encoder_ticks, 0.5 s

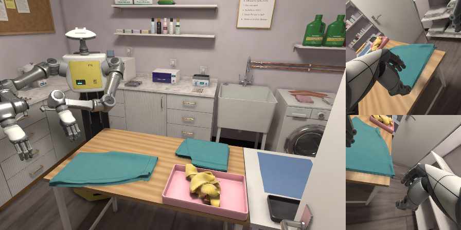R joints 67 45 -60 70 79 -52 0, 827 -232 132, 0 0 -100, 81 59 0, 56, tips 13 15 134, 25 87 136, 6 87 136, -11 87 131. L joints 59 -2 -45 74 5 -112 88, 697 -56 133, 0 0 -100, -81 -59 0, 56, tips 13 -15 134, 25 -87 135, 6 -86 135, -11 -88 131. Torso joints 720. Base. Camera 1855 246 730, -89 23 -40, 24 97 2
2811,2565,1360,2846,2944,1457,2044,56,13,15,134,25,87,136,6,87,136,-11,87,131,2718,2030,1533,2889,2109,779,3049,56,13,-15,134,25,-87,135,6,-86,135,-11,-88,131,720,0,0,2048

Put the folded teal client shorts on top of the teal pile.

2811,2567,1359,2851,2941,1457,2049,56,13,15,134,25,87,136,6,86,135,-11,87,131,2717,2031,1533,2893,2108,777,3049,56,13,-15,134,25,-87,135,6,-87,135,-11,-88,131,720,60,-83,2238
